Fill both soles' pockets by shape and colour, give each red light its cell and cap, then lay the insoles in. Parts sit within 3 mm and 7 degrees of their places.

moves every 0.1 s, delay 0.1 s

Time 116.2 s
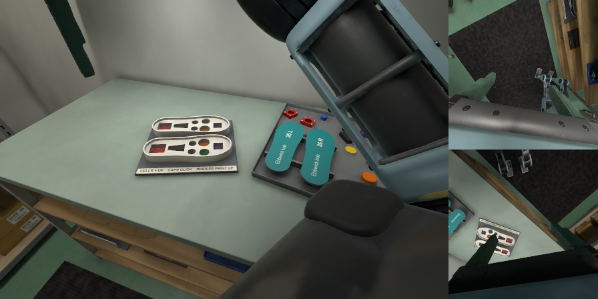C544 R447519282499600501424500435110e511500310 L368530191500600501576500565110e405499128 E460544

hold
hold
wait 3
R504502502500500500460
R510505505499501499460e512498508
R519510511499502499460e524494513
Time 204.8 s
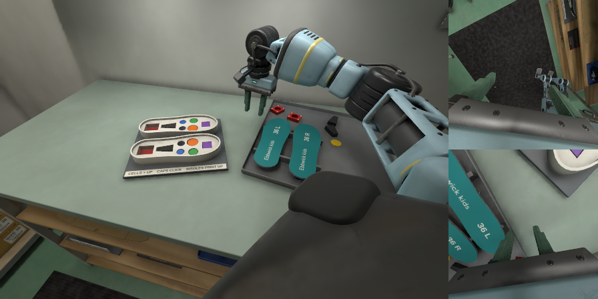C544 R526591391500600500420500559041e579549335 L369530189500600501575499566110e407499126 E459544

R540500532500514500500
R539500531500514500500
R535500528501512499500
R530500524501510499500
R522502518501508500500
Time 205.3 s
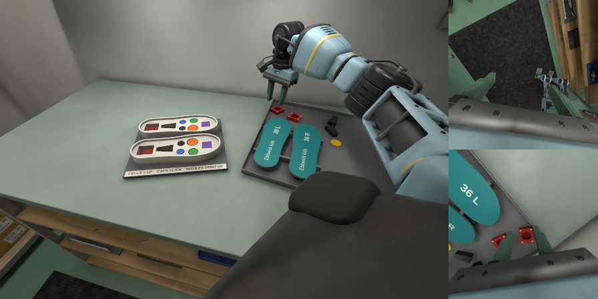C544 R546591407500600499436500577041e576547336 L369530189500600501575500566110e407499126 E459544

R516507513501506500500
R509511508500503499500
R504512504500501499500
R501509502
hold
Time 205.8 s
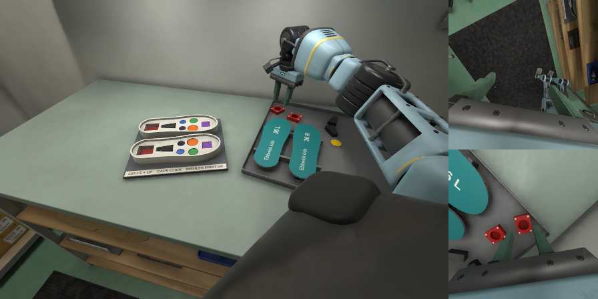C544 R551596411500600500440500580041e573548337 L369530189500600501575500566110e407499126 E459544

hold
hold
hold
R502507501500501500500
R503513502
R502515502
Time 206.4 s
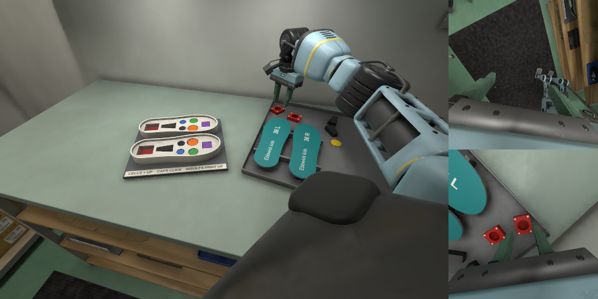C544 R551598411500600500441500581041e572549337 L369530189500600501575500566110e407499126 E459544

R501512501
R501509500
R500505500
hold
hold
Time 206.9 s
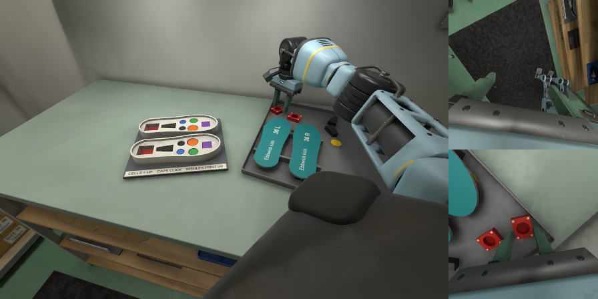C544 R552603412500600500441500581041e572550337 L369530189500600501575500566110e407499126 E459544

R500500500500500500490
hold
hold
hold
R500499500
R500494500500500500495
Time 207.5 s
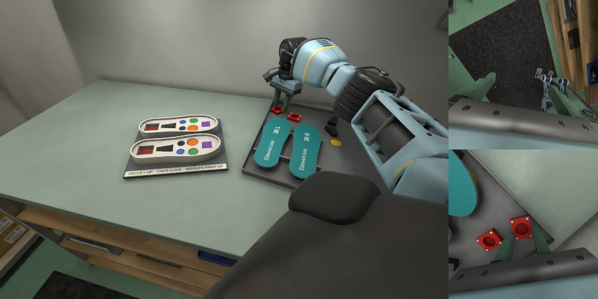C544 R552603412500600500441500581035e572550337 L369530189500600501575500566110e407499126 E459544

R500487500
R498479498500501500500
R494474496
R486476491500502500500
R476481486500503500500e508493498
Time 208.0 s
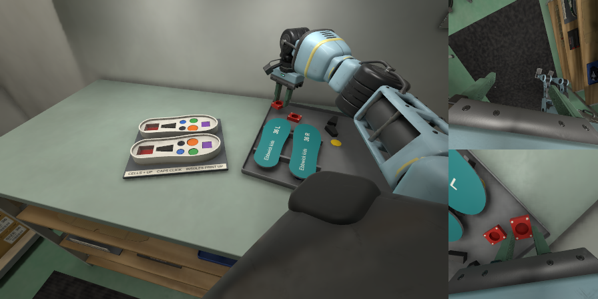C544 R550594411500600500442500581035e574547337 L369530189500600501575500566110e407499126 E459544

R466489480500505500500
R458495475499506500500
R453500473499506500500
R451501472499506500500
R451500471500506500500
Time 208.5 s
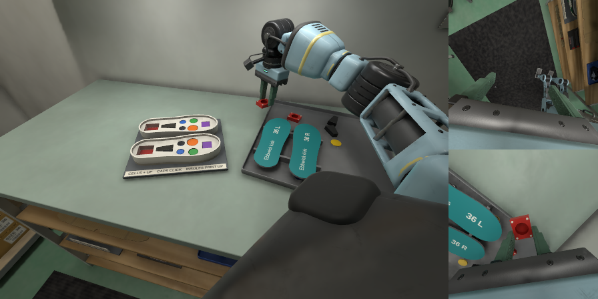C544 R529590398501600500450500587035e574547337 L369530189500600501575500566110e407499126 E459544

R452500472500506500500
R453500472499507501500
R452500472499507501500
R452500472500506500500
R452500472500506500500
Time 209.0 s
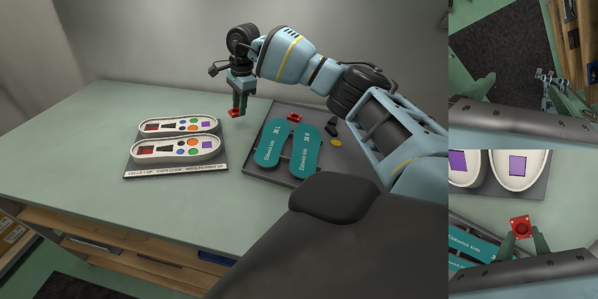C544 R503590383500600500461500592035e564549339 L369530189500600501575500566110e407499126 E459544

R452500472500507500500
R452500472500507500500
R452500472500506500500
R452500472500506500500e465498498
R452500472500506500500
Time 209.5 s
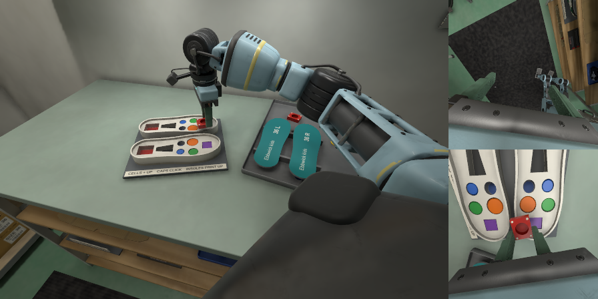C544 R478590367500600500472500596035e546550339 L369530189500600501575500566110e407499126 E459544

R452500472500506500500
R453500473500507500500
R454499474500506501500
R459500476500505501500
R465500480500505500500
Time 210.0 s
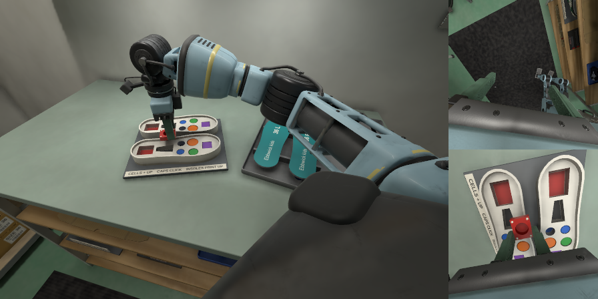C544 R453590353500600499484500599035e525550334 L369530189500600501575500566110e407499126 E459544

R474500485501504500500
R482501489
R490503494500501500500
R496505498
R499509500
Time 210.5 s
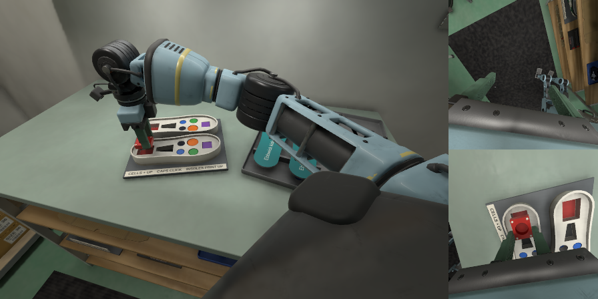C544 R442590346500600500489500599035e517549330 L369530189500600501575500566110e407499126 E459544

R500511500
R500507500
hold
hold
hold
hold
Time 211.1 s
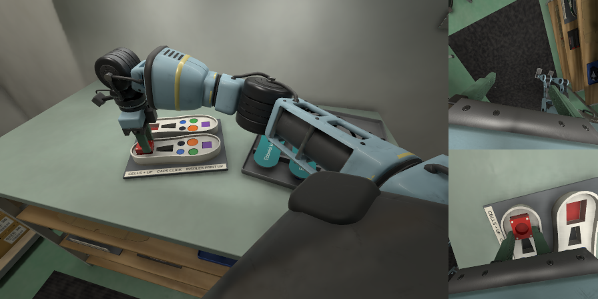C544 R442594346500600500489500599035e517551330 L369530189500600501575500566110e407499126 E459544

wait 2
R500501499
R499502499
R499502499
R499502499
R500502500
R500502500
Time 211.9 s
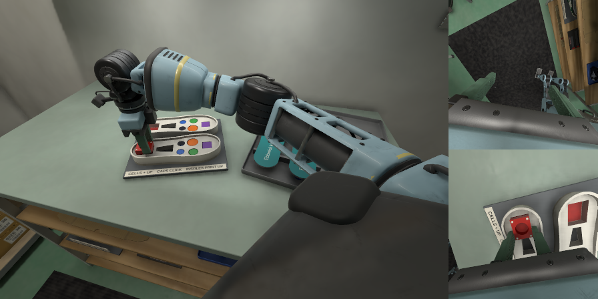C544 R442595346500600500489500599035e517551330 L369530189500600501575500566110e407499126 E459544

R500502500
R500502500
R500502500
R500503500
R500504500
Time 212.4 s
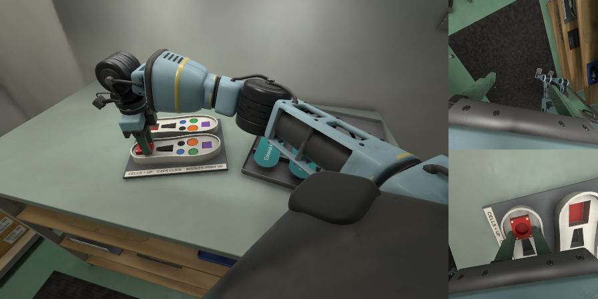C544 R442596346500600500489500599035e517552330 L369530189500600501575500566110e407499126 E459544

R500504500
hold
R500501500
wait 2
R500501500500500500510
R500501500500500500506
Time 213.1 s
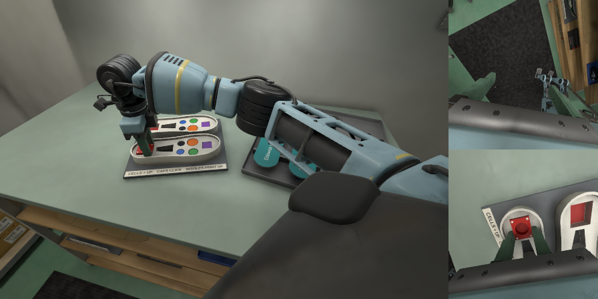C544 R441597346500600500489500599037e517552330 L369530189500600501575500566110e407499126 E459544

hold
hold
R500498500
R500492500
R503487501500501500513
R507484502
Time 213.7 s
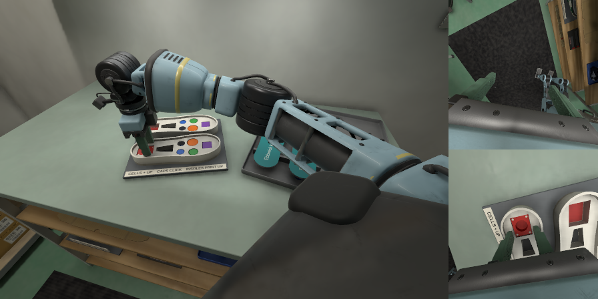C544 R442594346500600500489500599049e517551330 L369530189500600501575500566110e407499126 E459544

R517487505500502500500
R527493508500504500500
R538499511499506500500
R547500513499506500500
R552500514500507500500
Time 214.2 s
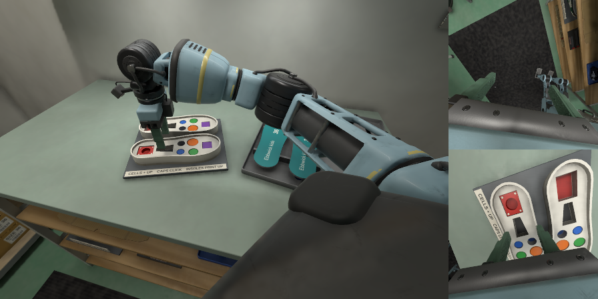C544 R458590351500600500497500600054e533551336 L369530189500600501575499566110e407499126 E459544

R553500514500508500500
R553500515499508500500
R553501515499507499500
R552500515500507499500
R552500515500507500500
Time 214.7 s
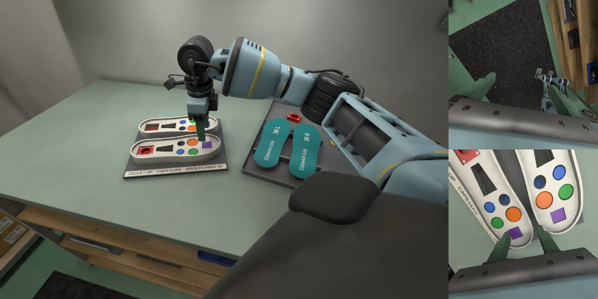C544 R487590359500600500511500599054e560552339 L369530189500600501575499566110e407499126 E459544

R553500515500507500500
R553500515500507500500
R553500515500508500500
R552500515499508500500
R552500515499507499500
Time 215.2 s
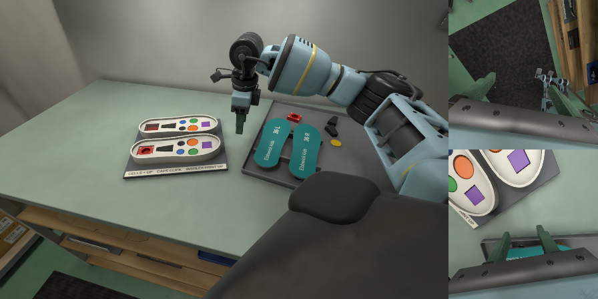C544 R515590367499600500525500597054e584551334 L369530189500600501575499566110e407499126 E459544

R553500515500507499500
R552500515500508500500
R552500515500508500500
R553500515500507500500
R553500515500507500500
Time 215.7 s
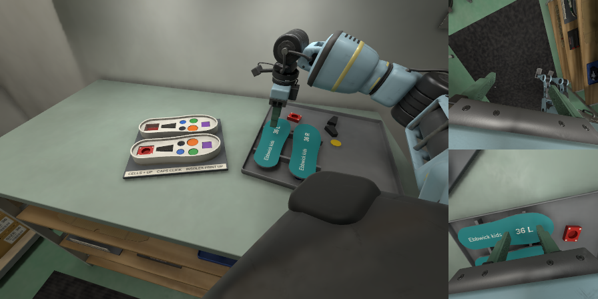C544 R543591376500600500538500593054e601547325 L369530189500600501575499566110e407499126 E459544

R553500515500507500500
R552500515500508500500
R552500515501508499500
R553499515501507499500
R552500515500507500500
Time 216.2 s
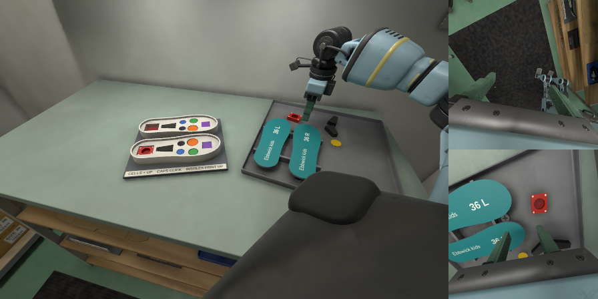C544 R572591384500600500550500586054e611543317 L369530189500600501575499566110e407499126 E459544

R551500515500507500500
R546500513500506500500
R540500511500506500500
R531504509501505499500
R522510507501503499500
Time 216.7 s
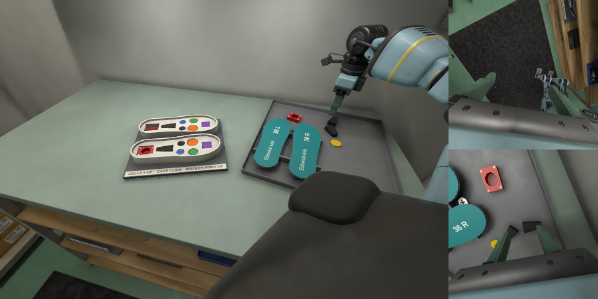C544 R595591391499600500560501580054e612542315 L369530189500600501575499566110e407499126 E459544

R514514504
R506514502500501500500
R502510500
hold
R500501500
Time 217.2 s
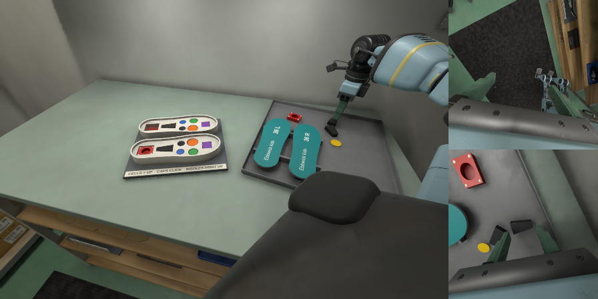C544 R599597392500600500561500579054e613543315 L369530189500600501575500566110e407499126 E459544

hold
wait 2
R497505500
R495511500
R496513500
R498511500
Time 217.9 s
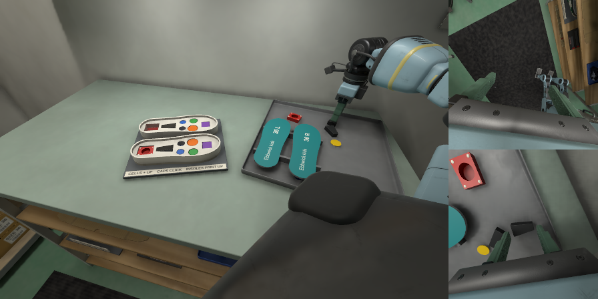C544 R597600392500600500561500579054e612543316 L369530189500600501575500566110e407499126 E459544

R499508500
R500505500
hold
R500500500500500500488
R500500500
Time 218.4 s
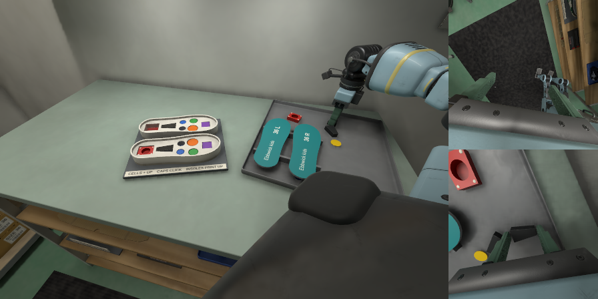C544 R597603392500600500561500579054e612544316 L369530189500600501575500566110e407499126 E459544

hold
hold
R500499500
R500494500
R500487500
R498478499500498500500
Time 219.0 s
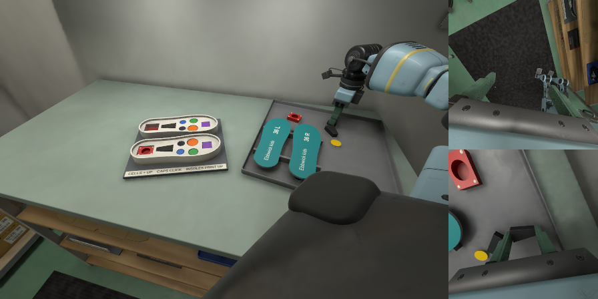C544 R597601392500600500561500579047e612543316 L369530189500600501575500566110e407499126 E459544

R493473497500496500500
R484474495500493500500
R473479492500488500500
R461487489500482500500
R453495486499479500500
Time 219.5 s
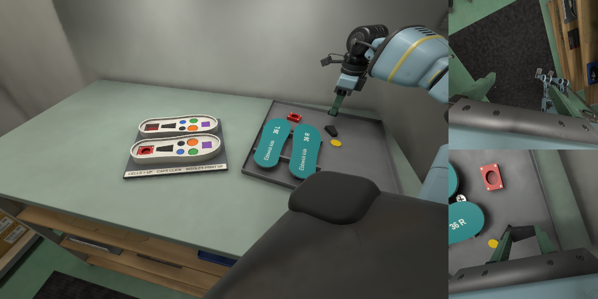C544 R588589389500600501549500587047e612542316 L369530189500600501575500566110e407499126 E459544

R449500484499477500500
R447500484500476500500
R446500484500475500500
R447500484499475501500e486505513
R447500484499475501500e483504515
